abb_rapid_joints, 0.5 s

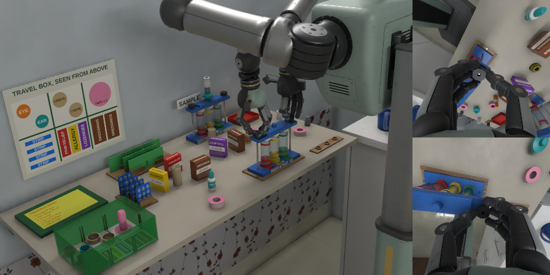R joints 112 16 -122 125 -61 3 -91, 387 -84 1065, 2 -7 -100, 26 -96 7, 21, tips 0 -16 143, 23 13 145, 0 22 147, -23 13 145. L joints 107 24 -118 123 -62 5 36, 391 82 1066, -7 -4 -100, 87 49 -8, 23, tips 0 17 144, 23 -12 144, 0 -24 147, -23 -13 144. Torso joints 900. Base. Camera -643 1193 1759, 68 -59 -42, -68 -73 -6
T_ROB_R: MoveAbsJ [111.7,15.8,-121.9,125.5,-61.4,2.9,-90.8], vmax, fine, tool0;
T_ROB_R: g_MoveTo 21.0;
T_ROB_R: Set_thumb [0.0,-16.5,143.5];
T_ROB_R: Set_index [23.0,13.0,144.5];
T_ROB_R: Set_middle [0.0,22.3,146.9];
T_ROB_R: Set_ring [-23.0,13.2,144.5];
T_ROB_L: MoveAbsJ [106.9,23.8,-117.5,123.0,-62.0,5.5,35.6], vmax, fine, tool0;
T_ROB_L: g_MoveTo 22.7;
T_ROB_L: Set_thumb [0.0,16.7,143.7];
T_ROB_L: Set_index [23.0,-12.5,144.3];
T_ROB_L: Set_middle [0.0,-23.7,146.8];
T_ROB_L: Set_ring [-23.0,-12.6,144.2];
Set_torso [899.7];
Set_base [0.0,0.0,0.0];

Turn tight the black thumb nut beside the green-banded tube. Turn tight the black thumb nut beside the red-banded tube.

T_ROB_R: MoveAbsJ [107.2,20.1,-117.4,122.3,-65.5,6.1,-30.2], vmax, fine, tool0;
T_ROB_R: g_MoveTo 6.0;
T_ROB_R: Set_thumb [0.0,-6.0,139.7];
T_ROB_R: Set_index [23.0,9.5,144.4];
T_ROB_R: Set_middle [0.0,8.6,143.1];
T_ROB_R: Set_ring [-23.0,9.5,144.5];
T_ROB_L: MoveAbsJ [112.0,16.4,-122.8,121.8,-58.5,8.6,-26.2], vmax, fine, tool0;
T_ROB_L: g_MoveTo 7.6;
T_ROB_L: Set_thumb [0.0,6.4,139.1];
T_ROB_L: Set_index [23.0,-10.5,144.3];
T_ROB_L: Set_middle [0.0,-10.3,143.6];
T_ROB_L: Set_ring [-23.0,-11.8,144.0];
Set_base [0.0,0.1,0.0];
